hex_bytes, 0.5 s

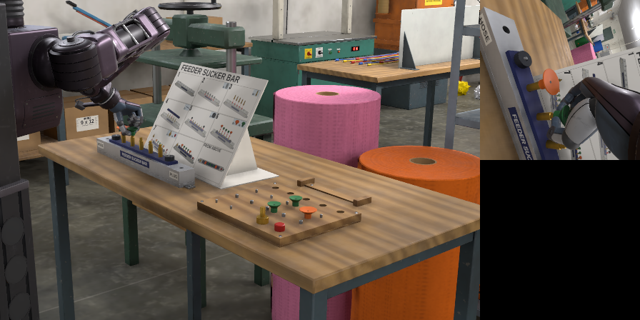R -300 466 1924, 36 92 -14, 49 -6 87, 5, tips 15 25 91, 15 47 92, 6 37 55, -8 35 50, -19 34 44. Base. Camera 550, 0 27 96, 100 0 0

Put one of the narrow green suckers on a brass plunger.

8137FF841800800800FFF7F27F480B8058007F88008008008008008008037F6812800800800
